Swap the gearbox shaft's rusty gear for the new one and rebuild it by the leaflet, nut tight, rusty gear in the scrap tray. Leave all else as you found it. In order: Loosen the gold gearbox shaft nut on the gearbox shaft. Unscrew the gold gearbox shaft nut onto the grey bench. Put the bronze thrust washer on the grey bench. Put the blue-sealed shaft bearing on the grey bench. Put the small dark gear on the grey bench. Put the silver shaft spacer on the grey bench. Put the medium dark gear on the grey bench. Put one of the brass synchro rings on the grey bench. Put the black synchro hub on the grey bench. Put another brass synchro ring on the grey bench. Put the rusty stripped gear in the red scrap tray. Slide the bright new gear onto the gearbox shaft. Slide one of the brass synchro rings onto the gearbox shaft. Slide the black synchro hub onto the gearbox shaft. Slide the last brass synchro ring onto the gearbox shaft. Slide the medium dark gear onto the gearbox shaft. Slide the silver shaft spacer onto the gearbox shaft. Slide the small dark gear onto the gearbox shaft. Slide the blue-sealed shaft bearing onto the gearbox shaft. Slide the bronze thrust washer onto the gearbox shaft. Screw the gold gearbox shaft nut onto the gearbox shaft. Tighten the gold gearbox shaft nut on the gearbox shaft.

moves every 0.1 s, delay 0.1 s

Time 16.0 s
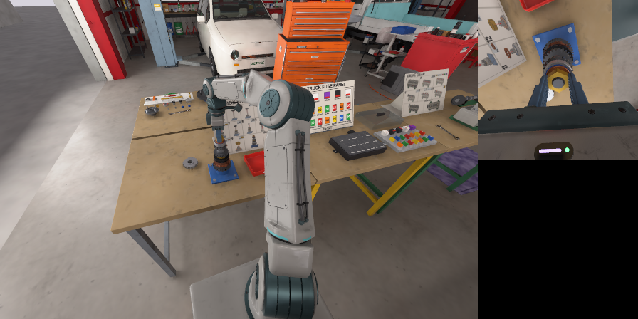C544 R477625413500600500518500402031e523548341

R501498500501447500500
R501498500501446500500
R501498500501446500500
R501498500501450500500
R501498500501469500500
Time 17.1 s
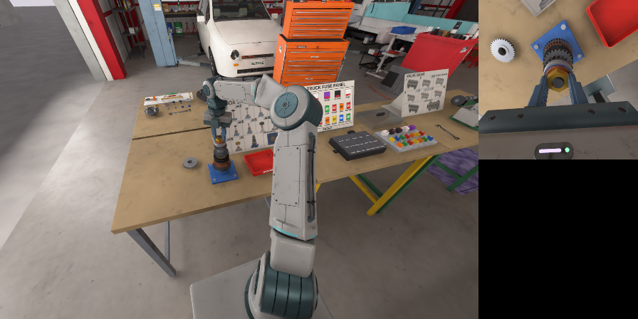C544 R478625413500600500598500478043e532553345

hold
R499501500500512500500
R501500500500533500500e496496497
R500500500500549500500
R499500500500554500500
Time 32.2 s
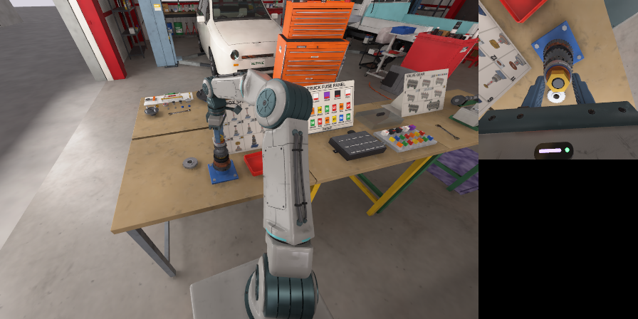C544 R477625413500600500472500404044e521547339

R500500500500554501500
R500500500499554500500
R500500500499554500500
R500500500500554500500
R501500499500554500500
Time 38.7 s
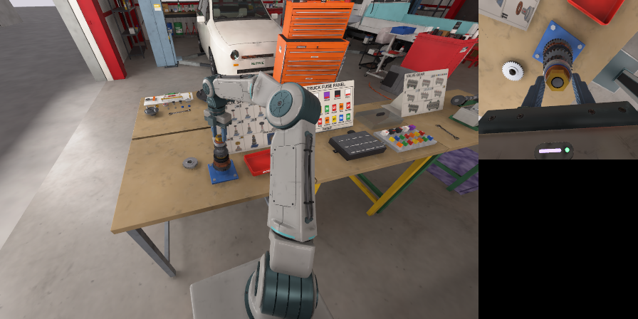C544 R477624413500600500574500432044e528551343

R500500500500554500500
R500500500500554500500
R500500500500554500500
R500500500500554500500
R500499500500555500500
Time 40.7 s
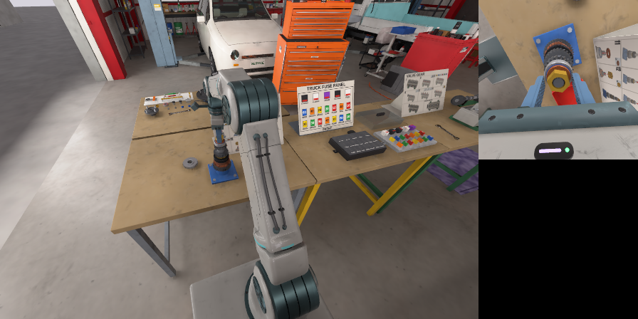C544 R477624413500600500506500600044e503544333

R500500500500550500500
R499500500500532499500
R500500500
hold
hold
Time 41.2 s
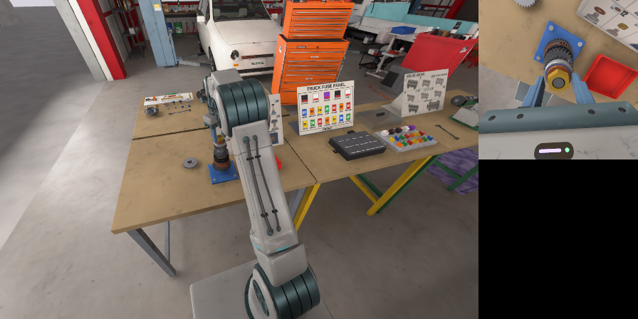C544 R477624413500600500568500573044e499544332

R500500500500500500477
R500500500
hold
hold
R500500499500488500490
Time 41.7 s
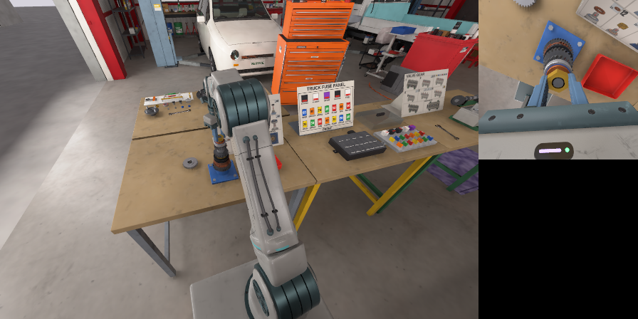C544 R477624413500600500568500573031e499544332

R500500499500466500490
R500500499500450501500
R500500499500444501500
R500500499500444501500
R500500499500444501500e515501504
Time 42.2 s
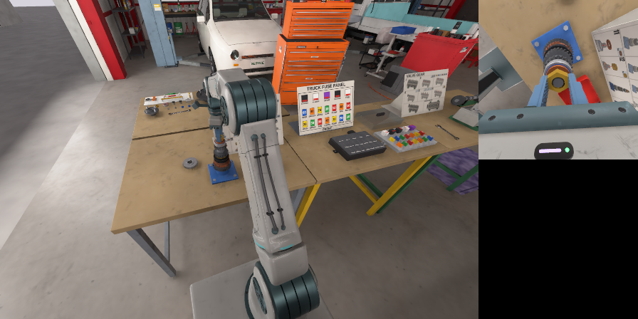C544 R477624413500600500501500600031e503543332

R500500499500444500500
R500500499500444500500
R500500499499444500500
R500499499499444500500
R500499499500444500500
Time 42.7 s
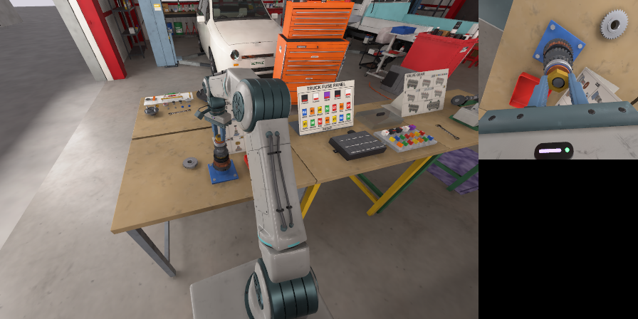C544 R477624413500600500415500553031e509544334

R500499499500444500500
R500499499499444500500e515503507
R500499499499444500500
R500499499500444500500
R501499499500445500500
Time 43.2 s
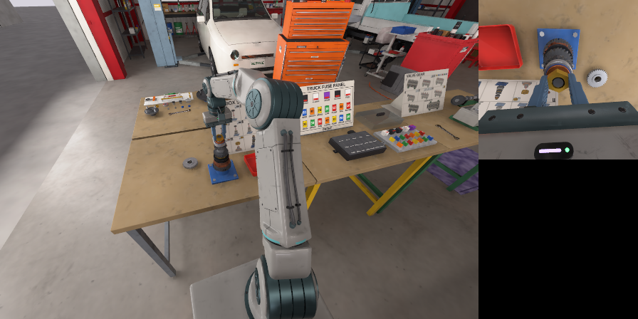C544 R477624413500600500411500454031e516545337

R501499499500445500500
R501499499500445500500
R501499499500444500500
R501499499500444500500
R501499499500445500500e514508507
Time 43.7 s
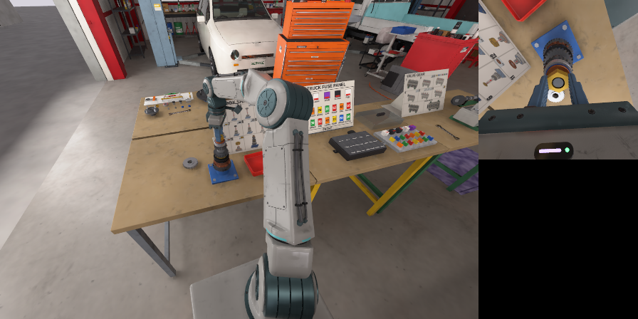C544 R477624413500600500494500400031e522547339

R501499499500445500500
R501498499500445500500
R501498500501445500500
R501498500501457500500
R500497500500478500500
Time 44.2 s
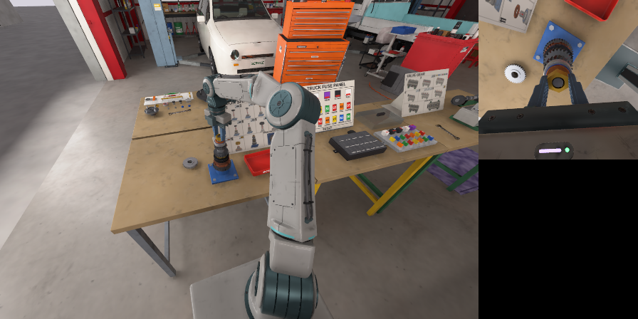C544 R477624413500600500581500441031e528551343

R500497500
hold
hold
hold
hold
R500493500
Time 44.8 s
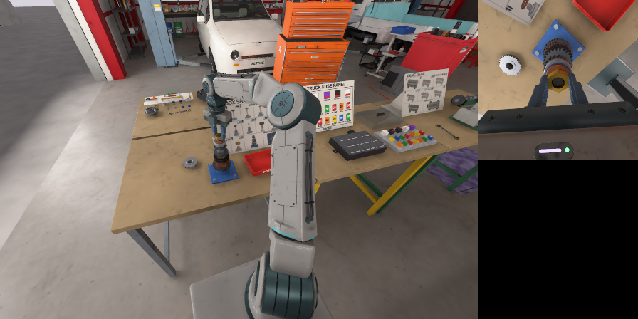C544 R477623413500600500587500450031e529551344

R499486499
R494482497500499500500
R487485496500498500500
R476499493500496500500e491502503
R467515489500495500500e488506507
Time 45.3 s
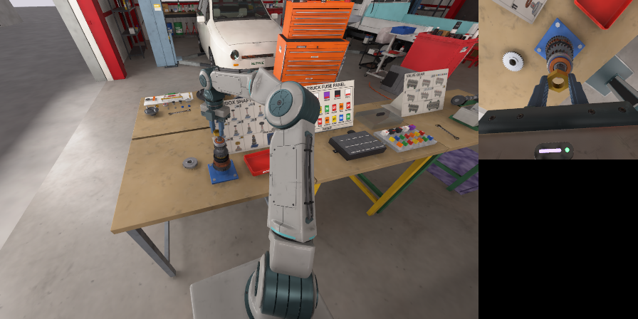C544 R475617412500600500587500451031e527550343

R461525487500494500500e484509509
R458528486500494500500
R457529486500494500500
R457529486500494501500
R457529486501493501500
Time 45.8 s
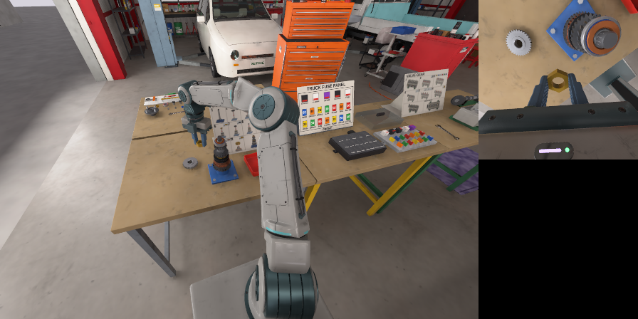C544 R454629406500600499592499461031e518556347

R457528486501493500500
R457528486500494500500
R457529486500494500500
R458529486500493501500
R458529486500493501500
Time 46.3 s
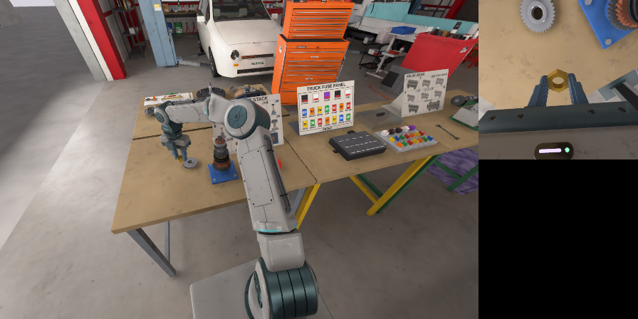C544 R431645399500600500596500472031e502565352

R457529486500494500500e467527503
R457528486501494500500e466529502
R457528486500494500500e465529498
R459529486500494501500e464530497
R461532487500494501500
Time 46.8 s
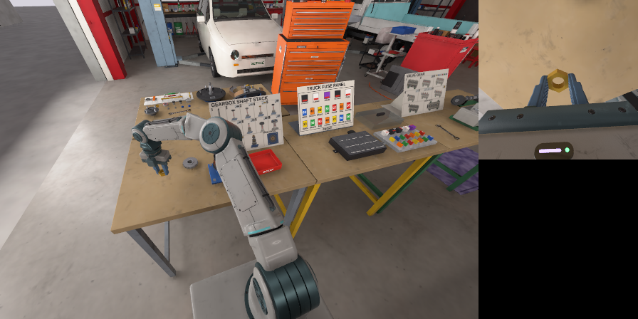C544 R408660392500600500599500484031e484579353

R466533489501494500500
R478531493
R491527497
R499519500500500501500
R500512500
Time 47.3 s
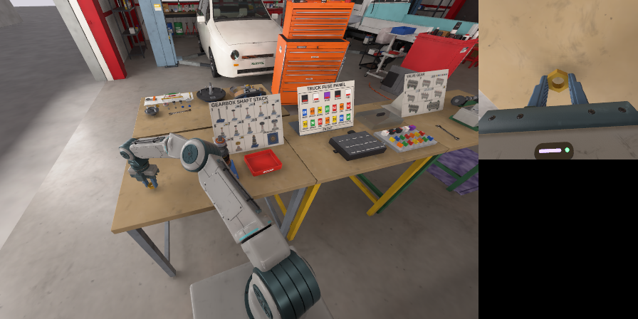C544 R394677387501600500600499492031e470594350

R500506500
hold
hold
R501500500500500500517
hold
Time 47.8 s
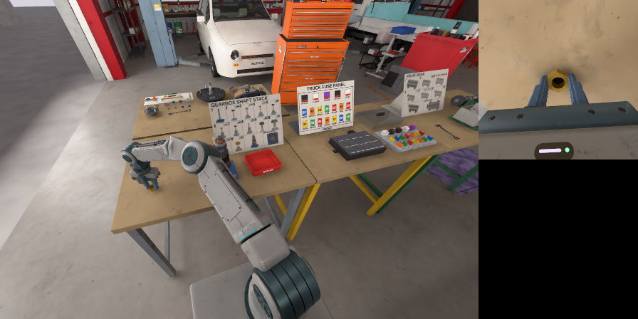C544 R393680387500600500600500492031e469596351

R500500500
hold
R500497500
R501490500
R506478501
R514467503500502500500
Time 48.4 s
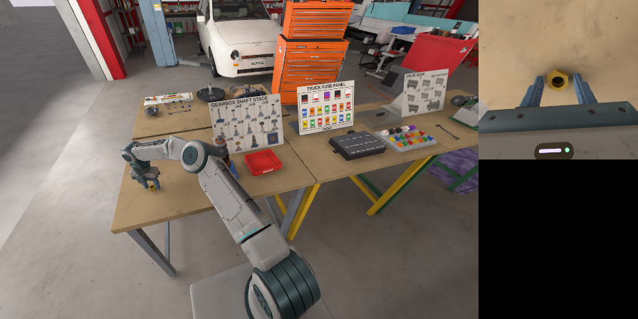C544 R394678387500600500600500492048e470595351

R524461506500504500500
R532460507500505500500
R537461508500506500500
R540463509500506500500e537468503
R541464509499506500500
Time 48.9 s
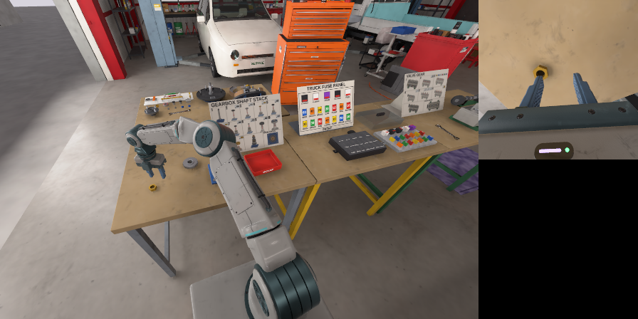C544 R407659390500600501599500484048e483577352

R542466510499506500500
R543468510500506499500
R544470510500506499500
R546472511499506500510
R547474511499506500500
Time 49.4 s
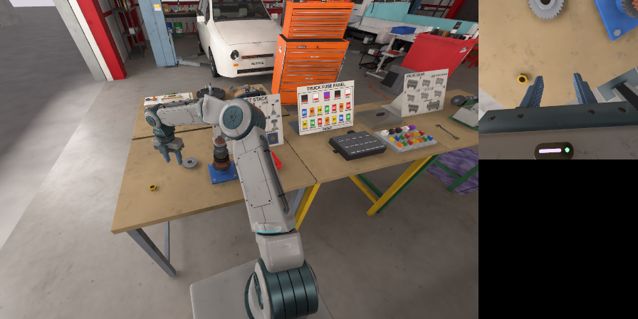C544 R430641395500600501596500473048e503562350

R548476511500506500500
R548476511500505499500
R548476511500505499500e531486489
R548477511500506500500
R546481512499506500500
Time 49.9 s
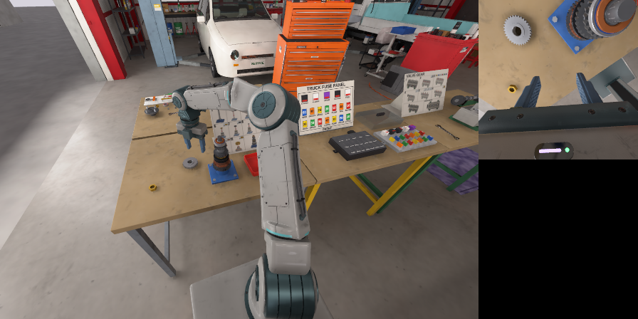C544 R455628401500600501593500463058e520551344

R543486515499505500500
R534497519500503500500
R523508522500502500500
R513514520500501499500
R507512515
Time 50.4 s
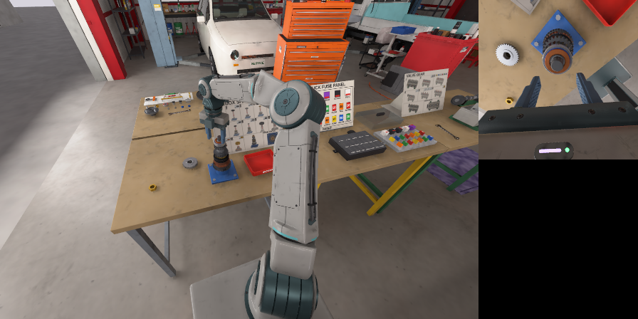C544 R475623409499600500590501456058e530550342

R504507508
hold
hold
R500500500500500500473
hold
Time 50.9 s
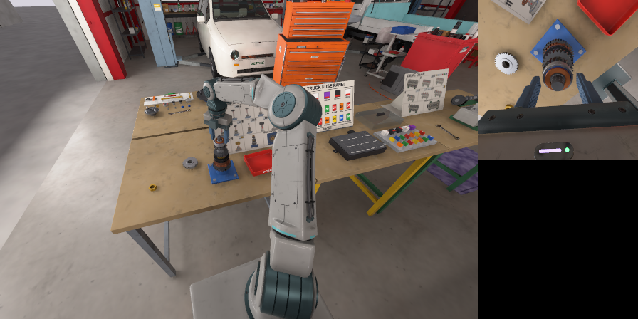C544 R477627413500600500590500456058e530553345

hold
hold
R500500500
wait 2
R500493500
R500485500
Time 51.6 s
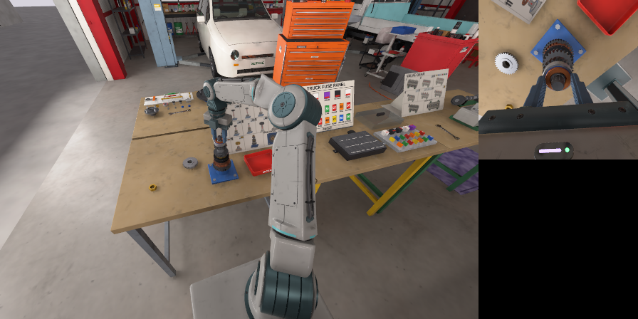C544 R477627413500600500590500456040e530553345

R500473499
R497467498
R490477493500498500500
R482493487500496500500
R473511482500495500500
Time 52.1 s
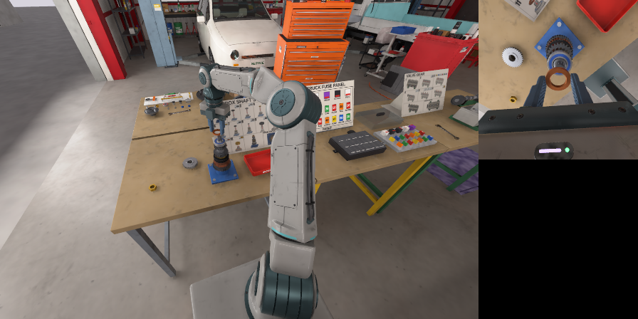C544 R474615411500600500591500458040e528550342

R467523478500495500500
R464528475500494500500e489504504
R463529474500494500500e488505506
R463529474500494500500
R462528474500494501500
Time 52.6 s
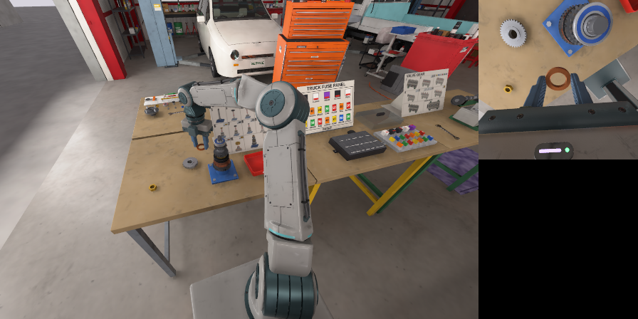C544 R456628399500600500595500467040e522551343

R462527473500493501500
R462527473500493500500
R461526473500494500500
R461525473500494500500
R461525473500494500500
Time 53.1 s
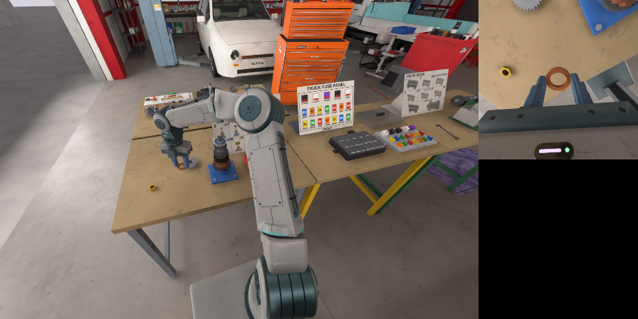C544 R436643385500600500598500479040e511555346

R461524473500494501500
R460524472500494501500
R461523472500494500500e469519503
R461524473500494500500
R461524473500493500500
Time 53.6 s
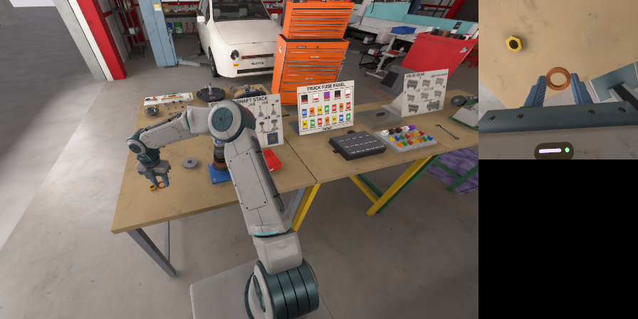C544 R414656371500600500600500490040e494563348

R460524472500494501500
R461525472500494501500
R464527475500494500500
R468529478500495500500
R479529486500497501500
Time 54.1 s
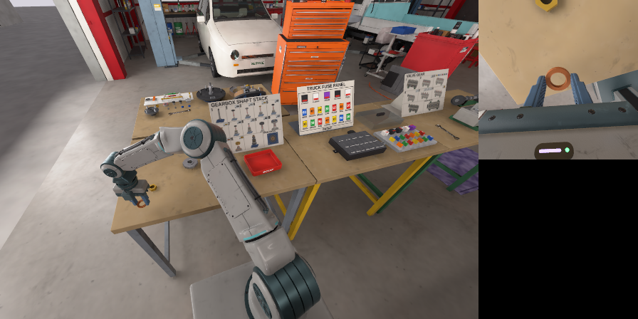C544 R394670357501600500600499502040e475574346

R491526494
R499519499
R500512500
R500505499500499500500
R500503500
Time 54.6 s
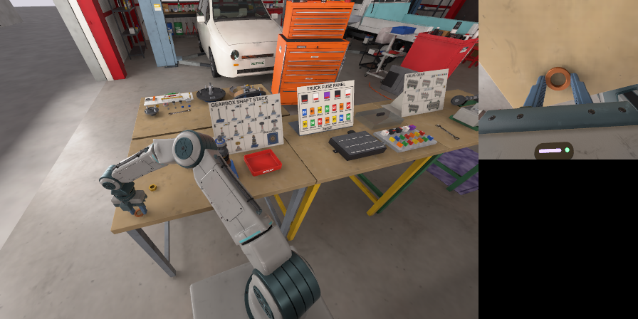C544 R390680354500600500600500503040e468582345

R500503500500500500500
hold
hold
R500501500
R500500500500500500518
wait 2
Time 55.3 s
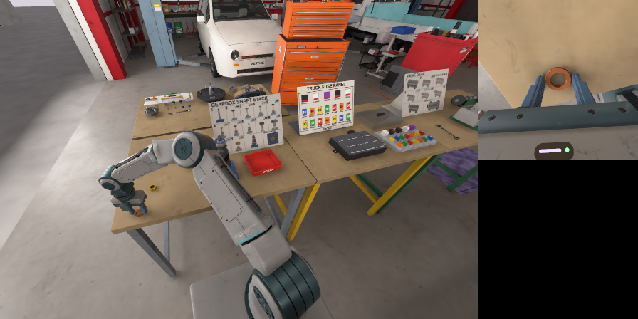C544 R390680354500600500600500504058e468582345

hold
R501498500
R501494500
R502488501
R511478507500502500500
R522471514500504500500e524479506
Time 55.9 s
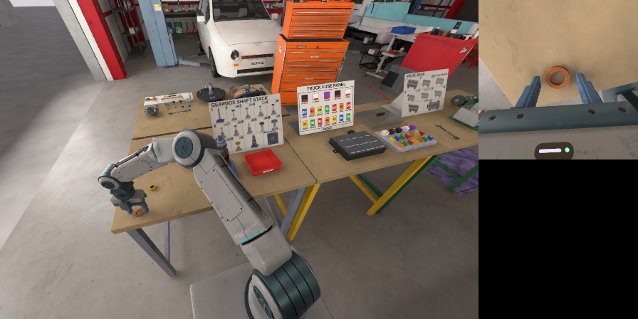C544 R390678354500600500600500504058e469581345

R533470520500505500500e533476509
R539474524500506500500
R541476525500507500500
R542477526499507500500
R542476526499507500500
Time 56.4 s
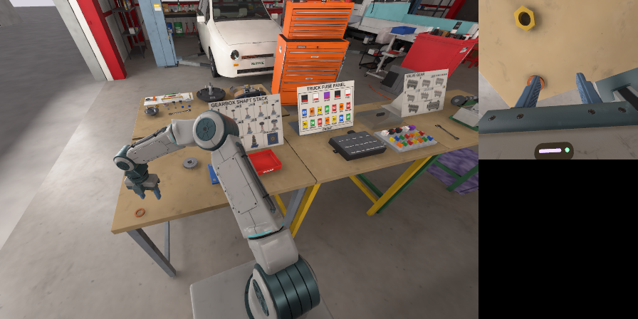C544 R407663364500600501600501494058e486568348

R542476526500507499500
R542476525500507499500
R542477526500507500500
R542477526500507500500
R541476526500507499510e531489496
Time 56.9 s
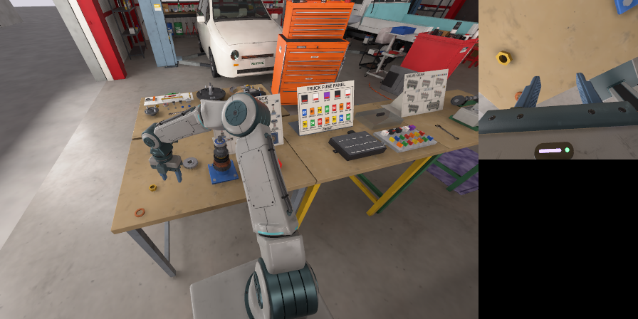C544 R430651378499600500598501481058e505557347

R541476525500507499500
R542477526499507500500
R542476526500507500500
R541476526500507500500
R540474525500507500500
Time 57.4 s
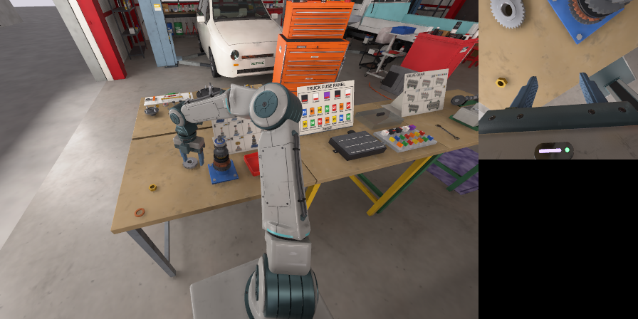C544 R452638392500600500595500468068e520551343

R540474525500507499500
R537478525500506499500
R531486526500505500500
R523500526500503500500
R516511524
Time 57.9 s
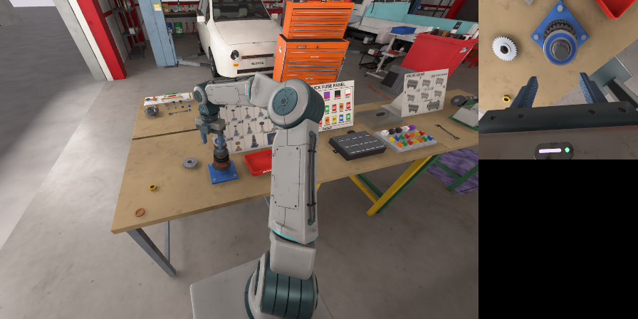C544 R472626405500600500590501457068e529549341

R509514518
R506510511
R503504505500501500500
hold
hold
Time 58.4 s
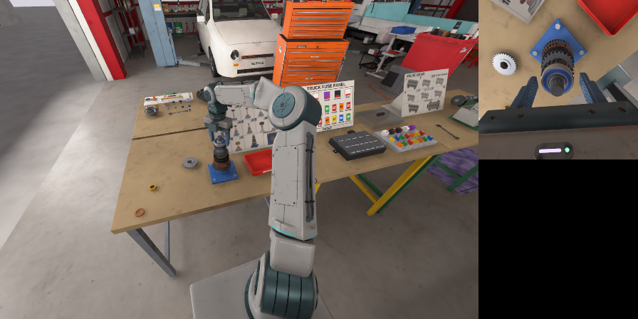C544 R478630413500600500590500456068e530554346

R500500500500500500473
R500500500
hold
hold
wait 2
R500493500
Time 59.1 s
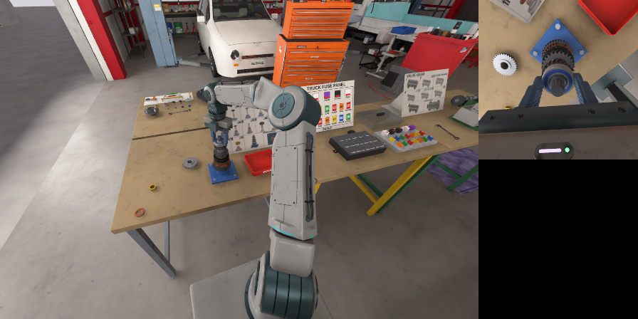C544 R477630413500600500590500456050e530554346

R500484500
R500470500
R499461499
R493466497500499500500
R486478494500498500500e494497498
